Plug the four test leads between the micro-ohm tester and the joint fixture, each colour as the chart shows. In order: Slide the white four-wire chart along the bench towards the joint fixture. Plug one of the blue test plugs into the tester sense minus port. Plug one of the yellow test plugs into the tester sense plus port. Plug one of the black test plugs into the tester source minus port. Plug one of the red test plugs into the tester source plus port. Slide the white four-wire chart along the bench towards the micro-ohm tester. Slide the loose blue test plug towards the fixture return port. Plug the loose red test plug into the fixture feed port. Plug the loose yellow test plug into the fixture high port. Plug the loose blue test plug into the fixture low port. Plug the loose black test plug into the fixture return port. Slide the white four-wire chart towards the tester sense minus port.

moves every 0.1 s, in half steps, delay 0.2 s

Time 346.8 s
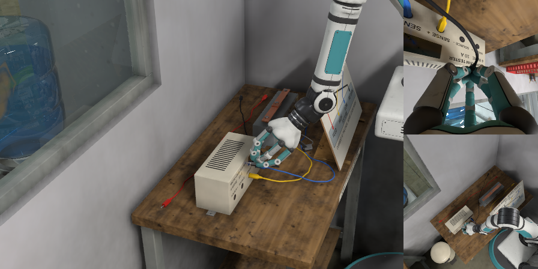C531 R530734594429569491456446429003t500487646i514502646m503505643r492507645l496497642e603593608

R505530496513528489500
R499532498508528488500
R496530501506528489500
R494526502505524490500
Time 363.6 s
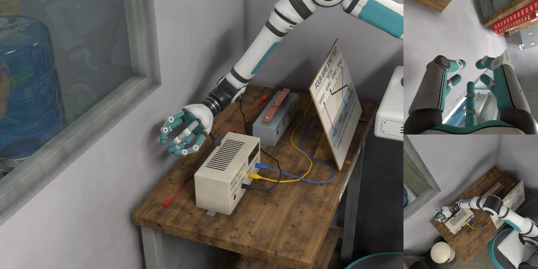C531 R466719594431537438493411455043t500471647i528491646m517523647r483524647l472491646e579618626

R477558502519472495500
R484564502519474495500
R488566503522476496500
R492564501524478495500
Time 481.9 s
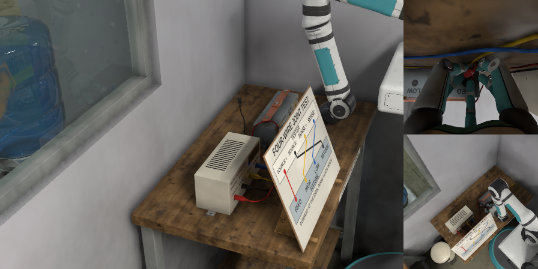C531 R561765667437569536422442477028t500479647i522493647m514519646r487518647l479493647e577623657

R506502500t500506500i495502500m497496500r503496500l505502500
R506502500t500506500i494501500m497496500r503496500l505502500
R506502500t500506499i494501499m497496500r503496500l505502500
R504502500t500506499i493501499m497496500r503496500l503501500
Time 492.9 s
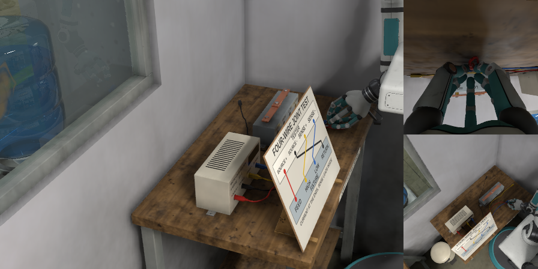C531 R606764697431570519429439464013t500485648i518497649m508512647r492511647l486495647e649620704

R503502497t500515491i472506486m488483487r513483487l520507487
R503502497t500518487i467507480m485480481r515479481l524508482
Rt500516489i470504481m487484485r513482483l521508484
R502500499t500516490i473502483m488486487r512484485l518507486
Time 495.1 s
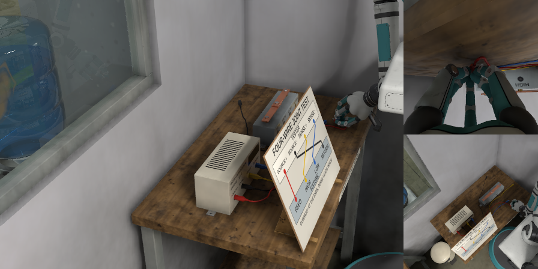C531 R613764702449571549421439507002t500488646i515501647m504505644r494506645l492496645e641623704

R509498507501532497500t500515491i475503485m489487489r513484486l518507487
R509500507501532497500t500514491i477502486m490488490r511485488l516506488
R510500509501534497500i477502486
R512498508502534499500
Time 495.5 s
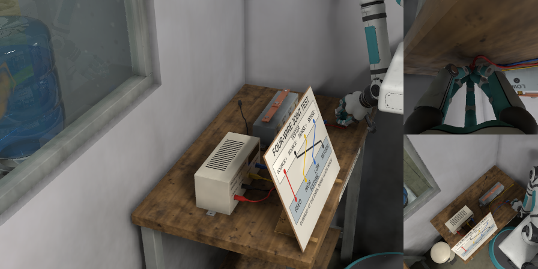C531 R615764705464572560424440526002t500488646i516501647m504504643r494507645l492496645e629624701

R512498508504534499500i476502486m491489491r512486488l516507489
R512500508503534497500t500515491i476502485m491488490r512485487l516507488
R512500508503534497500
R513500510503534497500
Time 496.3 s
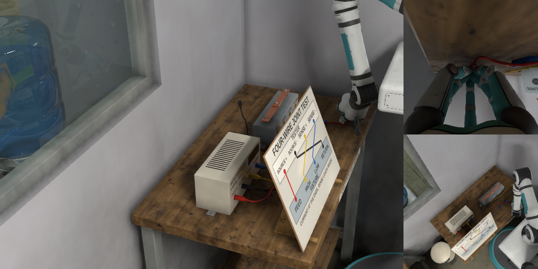C531 R622764709502570571446441560002t500487646i515501647m504504643r494507645l492496644e604623688

R512500508503532503500
R509500507501528504500
R509500505501522502500i477504485l515507489
R506498504501512502500t500507494i485501490m496496495r507493492l508504493
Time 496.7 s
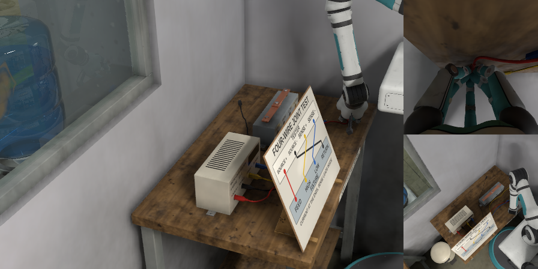C531 R625765711517570570462439570002t500488646i515501647m504504643r494507645l492496644e600622685

Rt500494499i501496497m506509501r497506499l492499500
Rt500486500i512493499m513518503r490515501l482496502
Rt500483501i512493500m513519505r490515502l482495503
Rt500485501i511493501
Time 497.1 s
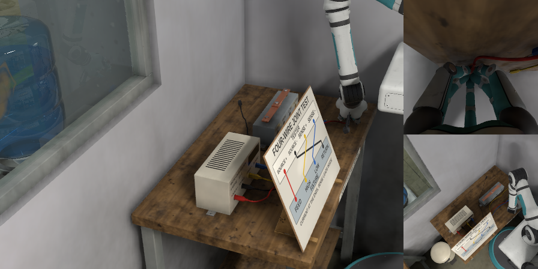C531 R626765711521570569467439572008t500485645i517500646m505506642r492510644l489495644e599622685

Rt500493501i506494501
Rt500494502i502497501
Rt500494503i500498501r500501500l499500500
R504500499
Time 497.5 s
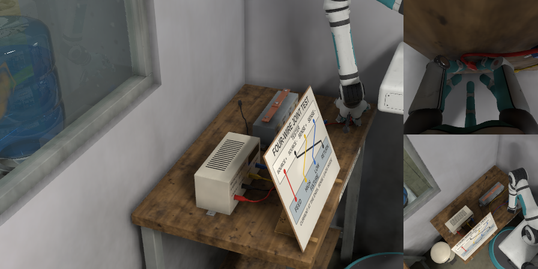C531 R626764712521569569467439572040t500473645i528492646m517523647r483522646l473491647e599621685

R504498500t500493503i500498501
R504498500t500493503
R503496503i500499500
R505494502t500493502
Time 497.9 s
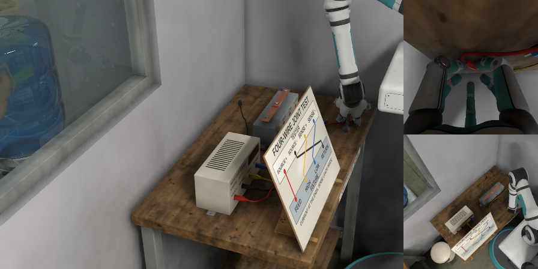C531 R626764712521569569467439572041t500472646i528491647m517523647r483523646l473491647e600621685

R505492502i500501499
R503488503
R501484504t500498501
R503480503t500503499
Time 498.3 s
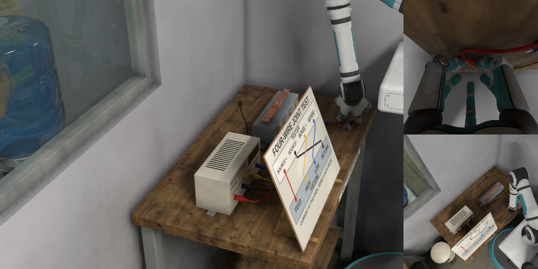C531 R626762712521570569467439572045t500466648i528491647m517523647r483523646l473491647e601619685

R505474502t500505499
R503470503t500505499
R501470502
R502474499
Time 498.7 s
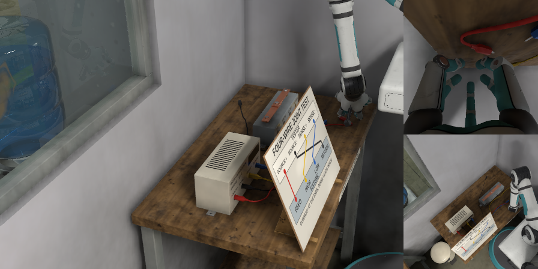C531 R627758713521570569467439572043t500469647i528491646m517523647r483523646l473491647e602615684

R502480499
hold
hold
R502498499
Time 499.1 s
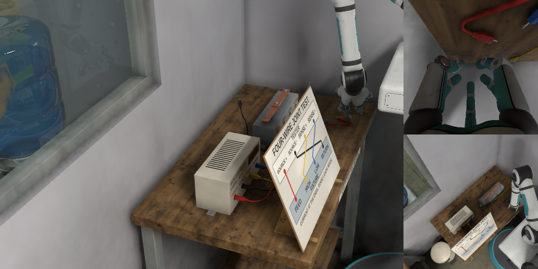C531 R626753713521570569467439572042t500471647i528491646m517523647r483523646l473491647e604609683

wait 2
R500498500499494498500
R499498498497486497500
R499498496495480498500
R499500496493476498500
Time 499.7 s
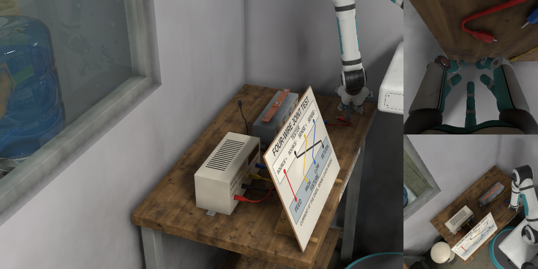C531 R626753713519570569464440571042t500471647i528491646m517523647r483523646l473491647e605608683

R496500495491470499500
R496498495491466499500
R496498495492464501500
R495498493493464503500
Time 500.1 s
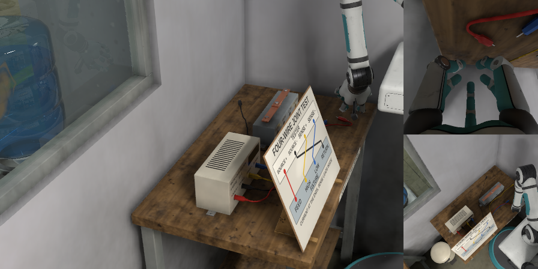C531 R625753713509573568451444567042t500471647i528491646m517523647r483523646l473491647e610607685

R493498494495464504500
R493498494497462503500
R493500494498462505500
R493500494498462507500
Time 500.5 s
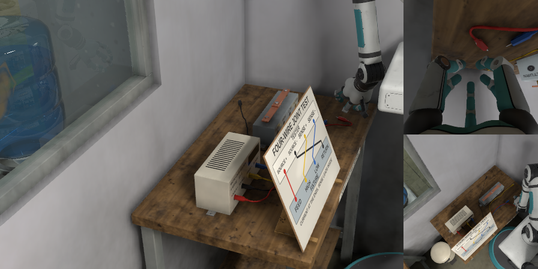C531 R623753711490576564435446554042t500471647i528491646m517523647r483523646l473491647e620606691

R495500493501464508500
R493498494504464509500
R494498496504466509500
R496500495504470509500
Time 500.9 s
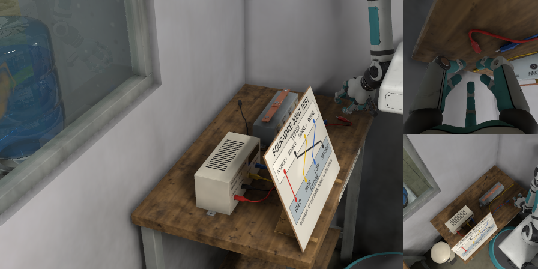C531 R621753710470576558425444535042t500471647i528491646m517523647r483523646l473491647e634606696

R496500495505474507500
R496500495505478507500
R497500497504484505500
R499500498503490503500
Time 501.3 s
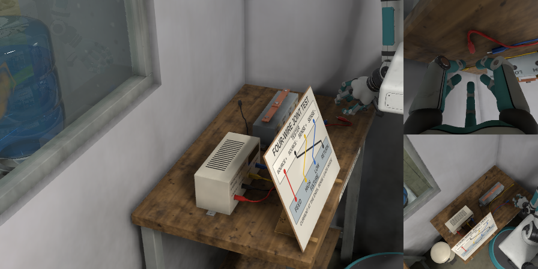C531 R619753709453572551423439515042t500471647i528491646m517523647r483523646l473491647e646609699

R499498498503494501500
R499498498501498502500
hold
hold
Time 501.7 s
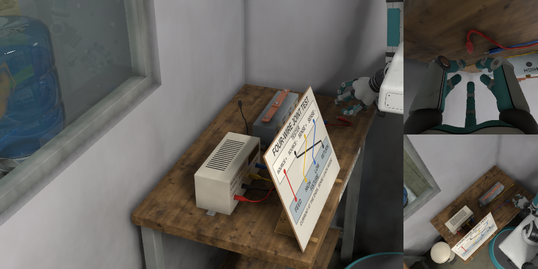C531 R618753709447569549423436506042t500471647i528491646m517523647r483523646l473491647e651610700

R500514500
R500528500
R498538501500498500500
R500540500
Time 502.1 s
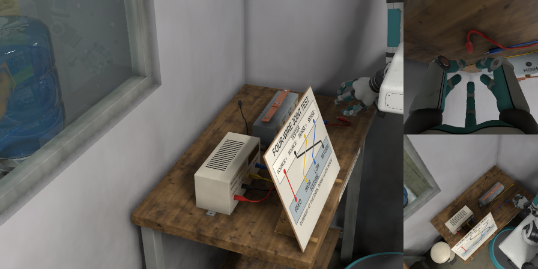C531 R618754709446569549423436507042t500471647i528491646m517523647r483523646l473491647e651612701

R500532500
R501522497
R501514497
R499508498t500502500i499500500m499498500r501499500l502501500
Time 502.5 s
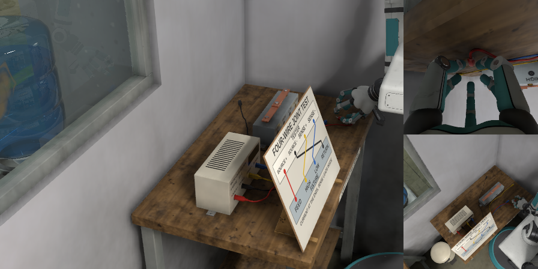C531 R618762709446569548424436506042t500471647i528491646m517523647r483523646l473491647e651620704

R497506499t500503501i496500500m497496500r503496500l505502500
R497506499t500506501i493501500m495493500r505493500l508503500
R496506501t500508501i490502501m494491500r506491500l510503500
R496506501t500509501i495500501m493490500r507491500l511504500
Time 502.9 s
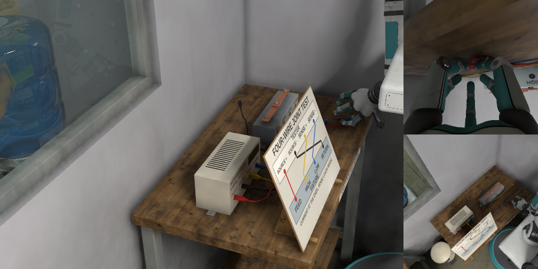C531 R618764709446569548423436506036t500476646i526493646m516522647r484522646l474492647e651623705

R498506501t500502500i498498499m497496499r503496499l505501499
Rt500509495i484501492m492489492r508489493l514504492
R501504497t500517490i472504485m486481485r514481486l523507485
R501506497t500522487i467506480m484478481r516478481l526509481
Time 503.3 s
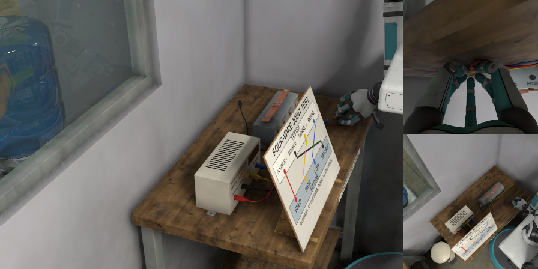C531 R617765709446569548423436506016t500484647i523497648m510513647r491513647l485495647e650624705

R501504497i472503483m486484485r512483485l519508485
R503504497m486483485r512483485l518508486
R503504497l518507486
Ri473501482
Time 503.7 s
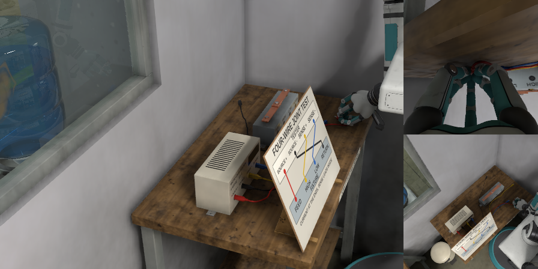C531 R618766709446569548424436506004t500489645i516502645m506507642r495507643l494497642e651625705

R501504497r512482484
hold
hold
hold
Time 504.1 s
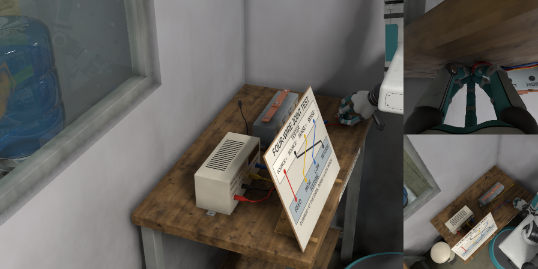C531 R618766708446569548424436506004t500489644i516503645m506507643r495508643l495498642e651625705

R501500497
R501494497
R501484497m487482484
R499474498
R499468498
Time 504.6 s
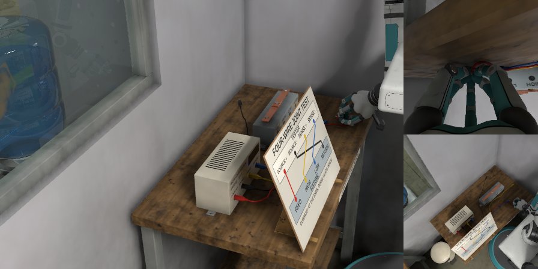C531 R618766708446569548424436506003t500489645i516502645m505506643r495507643l495497642e651625705

R500462500
R501460497
R501464497
R499472498
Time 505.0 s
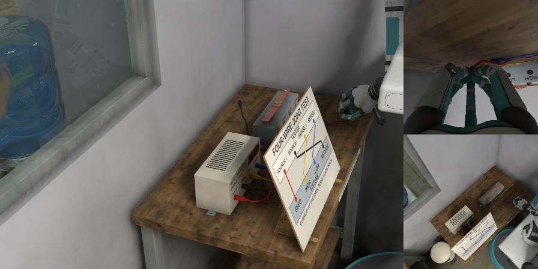C531 R618759708446569548423436506003t500489645i516502645m505506643r495507643l495497642e651617703

R500482500
hold
hold
R499498498
